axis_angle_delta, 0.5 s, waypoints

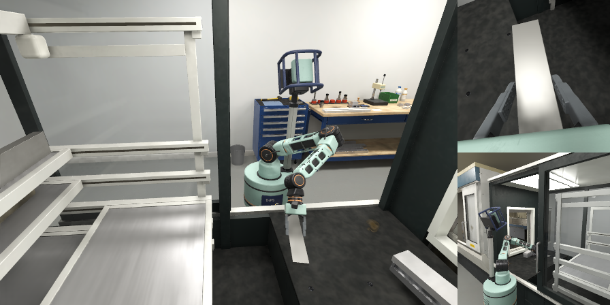R 677 -42 196, 68 -13 -72, -19 -98 0, 59. Camera 1385 -370 939, -90 6 -43, 7 100 -1

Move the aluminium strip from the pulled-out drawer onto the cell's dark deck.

position: -0.5 17.6 -11.2; rotation: 0.00 0.02 1.00 7.9; gripper: 5.0
